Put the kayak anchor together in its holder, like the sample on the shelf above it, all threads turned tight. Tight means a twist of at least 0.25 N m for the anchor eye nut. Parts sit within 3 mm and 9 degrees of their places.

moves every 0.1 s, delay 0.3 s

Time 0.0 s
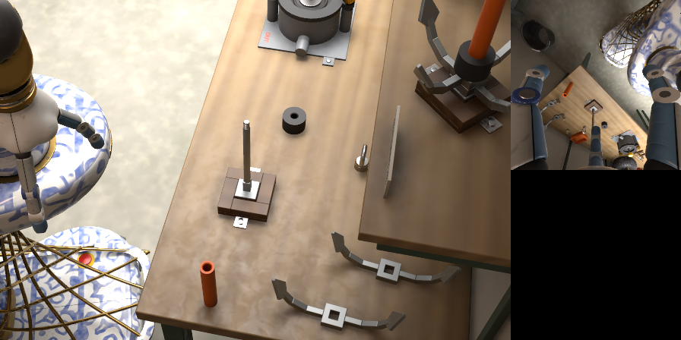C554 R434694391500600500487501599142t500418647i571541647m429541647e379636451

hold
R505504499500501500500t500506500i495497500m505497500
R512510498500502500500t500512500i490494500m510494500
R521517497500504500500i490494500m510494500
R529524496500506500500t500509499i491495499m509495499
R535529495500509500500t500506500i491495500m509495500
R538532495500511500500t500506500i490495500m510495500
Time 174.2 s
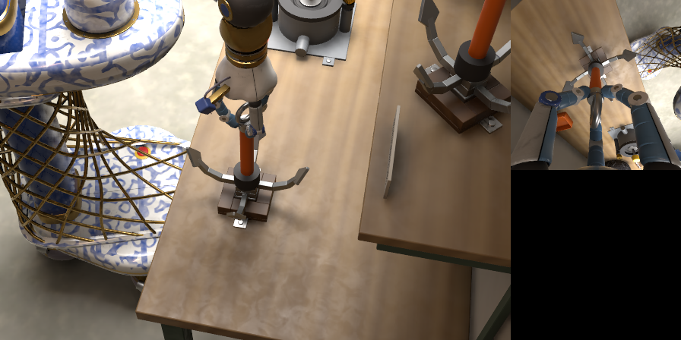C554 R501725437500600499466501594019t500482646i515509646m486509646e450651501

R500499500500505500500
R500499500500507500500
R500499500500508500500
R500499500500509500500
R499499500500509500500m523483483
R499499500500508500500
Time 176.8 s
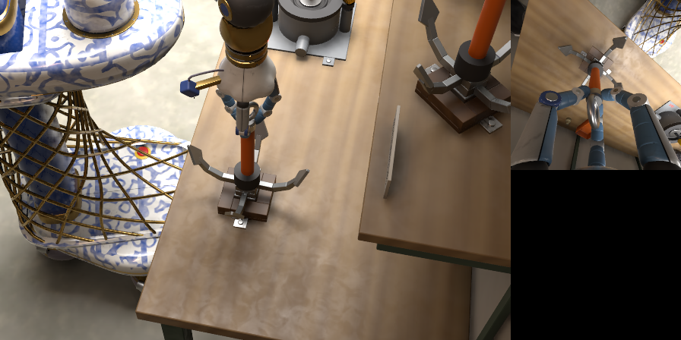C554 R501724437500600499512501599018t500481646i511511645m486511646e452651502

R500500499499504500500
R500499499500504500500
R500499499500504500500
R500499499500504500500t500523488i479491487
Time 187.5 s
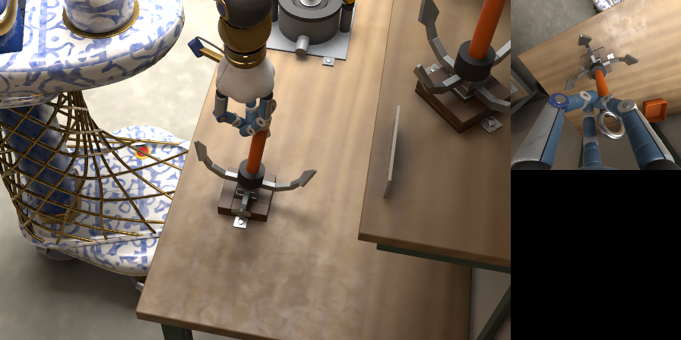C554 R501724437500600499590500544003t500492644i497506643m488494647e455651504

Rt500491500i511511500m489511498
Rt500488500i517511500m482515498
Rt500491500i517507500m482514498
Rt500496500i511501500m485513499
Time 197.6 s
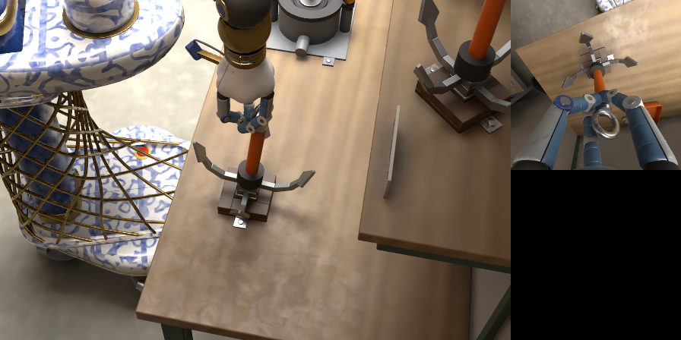C554 R501724437500600499588500547001t500502641i506509646m494490642e455651504

Rt500499500i489489492m512507496
Rt500500501i488488491m513506496
Rt500502499i485486489m516505494
Rt500504498i483485487m518503492
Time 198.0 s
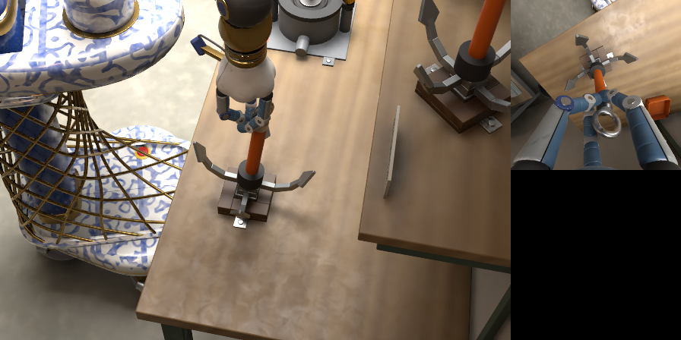C554 R501724437500600499593500537001t500502641i506509646m494490642e455651504

Rt500501499i485487489m514500493
Rt500490503i497494495m503506499
Rt500482504i510502499m488515503
Rt500477506i515505501m483518505
Rt500478506m480523506
Rt500485503i509504501m487517503
Rt500493501i504501500m491513501
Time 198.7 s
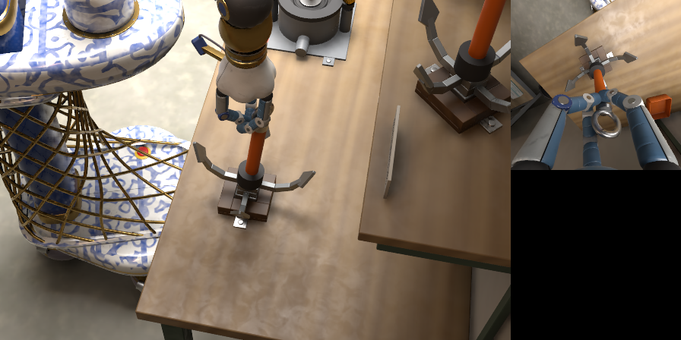C554 R501724437500600499593500537005t500496641i510508645m488492642e455651504

Rm497511501
Rm501510500
Rm505503500
Rm506497500
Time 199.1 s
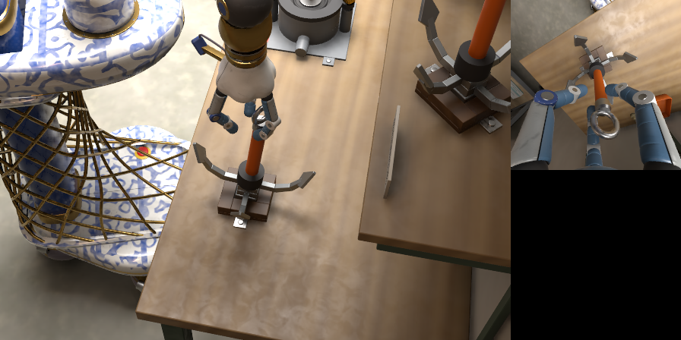C554 R501724437500600499593500537036t500476646i521513646m472510647e455651504

hold
Rm503495500
hold
Rm501499500
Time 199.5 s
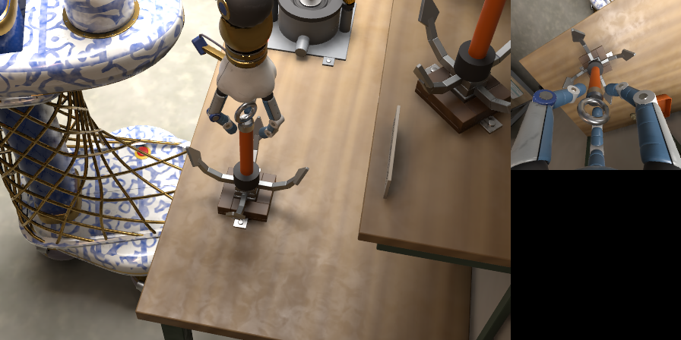C554 R501724437500600499593500537038t500475647i522513646m475517647e455651505

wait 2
Rt500499500i501501500m499501500
hold
R500500500500488500500
R500500500500468500500i501500500
R499500499500454500500
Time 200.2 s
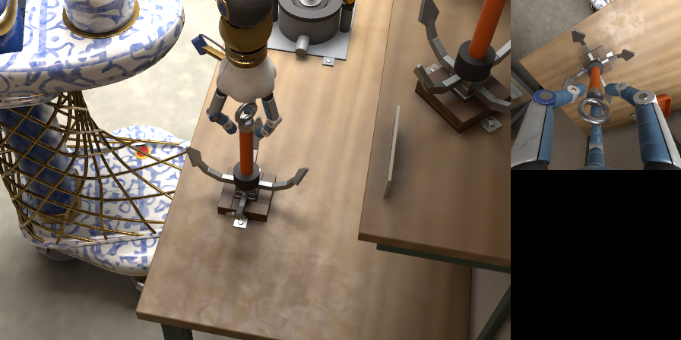C554 R501724437500600499593500537034t500475647i522513646m478513647e455651505

R499500500500450500500
R499500500500449501500
R500499500500449501500
R500500499500449500500t500505500i496498500m505497500
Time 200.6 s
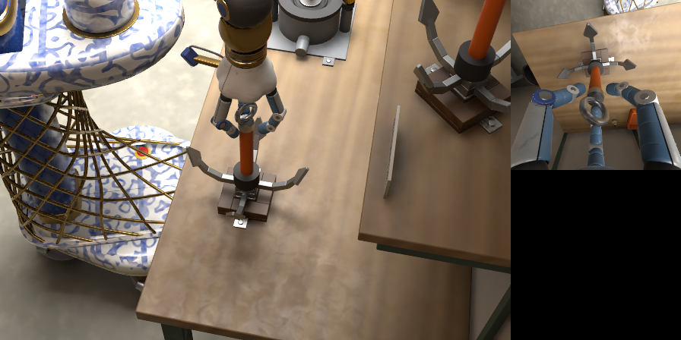C554 R501725437501600499570500571037t500474647i523513646m477514647e454651503

R499500500500449500500
R499500500500460500500t500505500i496498500
R500500500500480500500t500505500i496498500m505497500
Rt500505500i496498500m505497500
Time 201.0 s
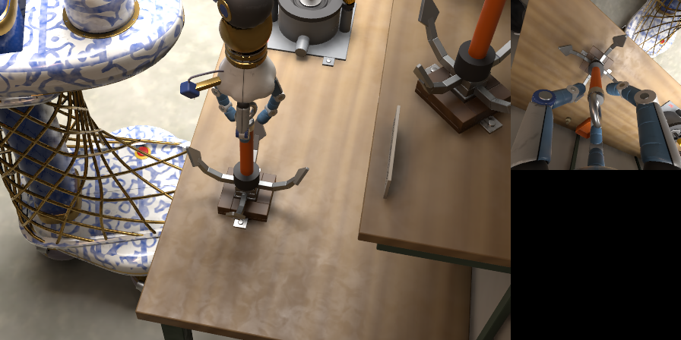C554 R501725437500600499492501600033t500476647i522512646m479513647e450651501

Rt500505500i496498500m505497500
Rt500501500i496498500m500499499
Rt500505498i495497498m507496497
Rt500513493i485491491m517490490
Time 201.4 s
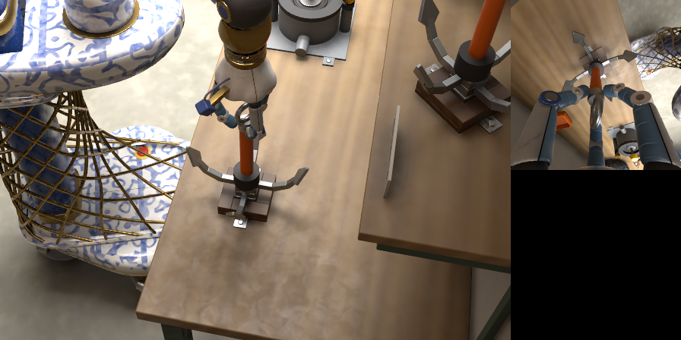C554 R501725437500600499465501594022t500481647i517510647m484510648e450651500

Rt500520489i477487485m526485484
Rt500516491i481489488m521488487
Rt500516492
hold
R500499500500502500500
R500499500500505500500
R500499500500508500500
R500499500499508500500
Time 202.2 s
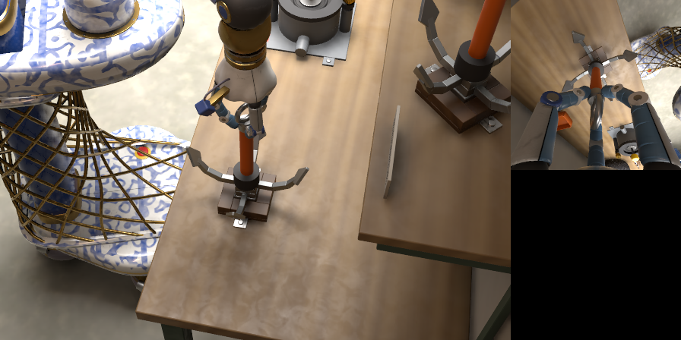C554 R501725437500600499466501594019t500483646i516509646m485509647e450651500

R499499500499508500500t500515493i481491489m519486488
R499499500500508500500t500517491i477490486m521484485
R500499500500508500500t500519489i474489484m523482483
R500499500500509500500t500522488i472488482m525481481
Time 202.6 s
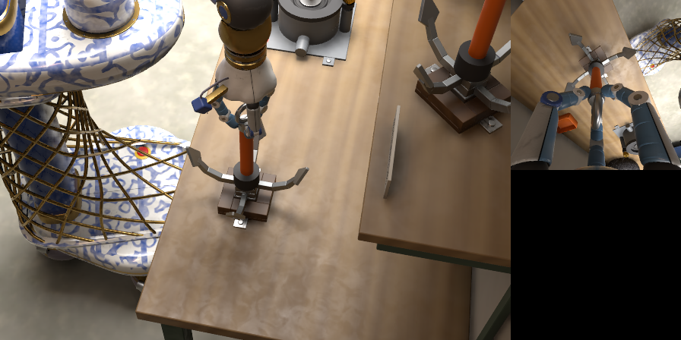C554 R501725437500600499475501597019t500483646i517508646m486510646e450651501

R499499500500509500500m524480481
R499499500500508500500i471490481
R499499500500507500500i470491482m522479482
R500499500500505500500
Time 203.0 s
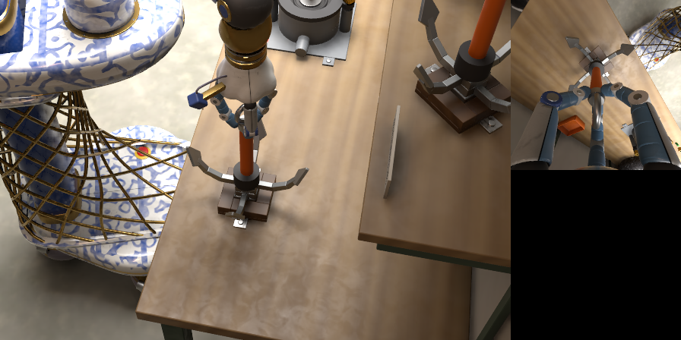C554 R501725437500600499488501599019t500483646i518507646m488511646e451651501

R500499500500504500500i469492481m521477482
R499499500500504500500
R499499500500504500500
R499499500500503500500i468493481m520475482
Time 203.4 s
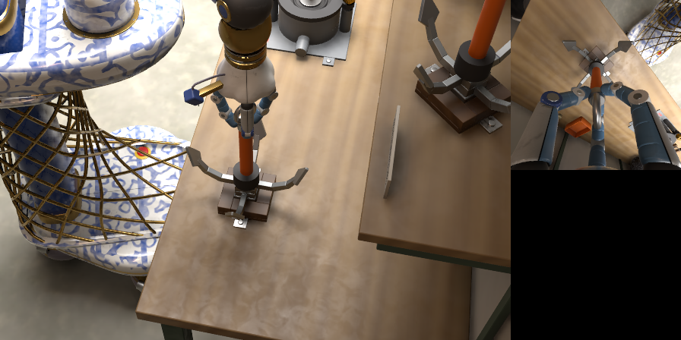C554 R501725437500600499496501600019t500483646i518506646m488512646e451651501

R499499500500503500500
R499499500500504500500
R500499500500504500500t501521488i468494481m520474481
R500499500500503500500i471495483m522473480
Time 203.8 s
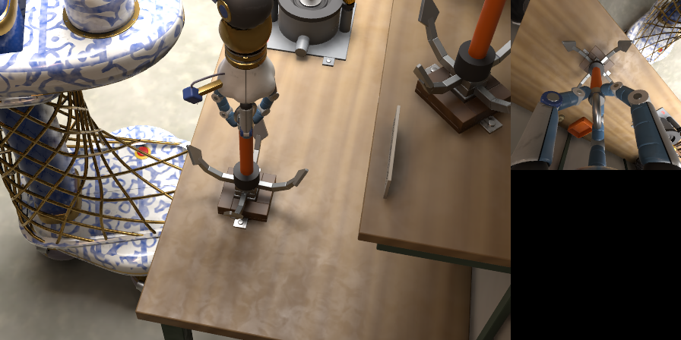C554 R501725437500600499500501600019t500483646i518506646m488512646e451651501

R501499500500503500500
R501499500500503500500
R500499500500505500500i471497483m522471480
R500499500500507500500
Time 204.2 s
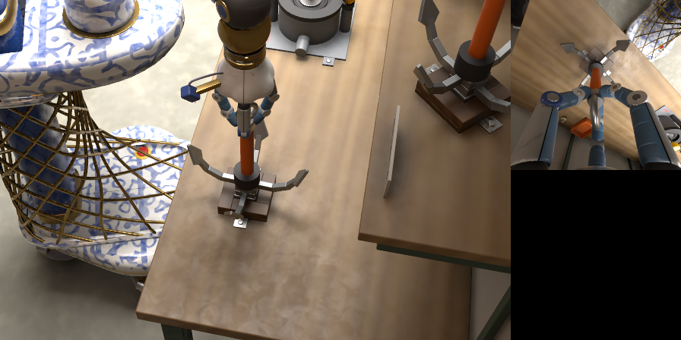C554 R500725437500600499505501600019t500483646i515506645m486512647e451651501

R500499500500507500500t501521488i470498483m521470479
R500499500500505500500
R500499500500504500500
R500499500500504500500t501522488i473495484m521469478
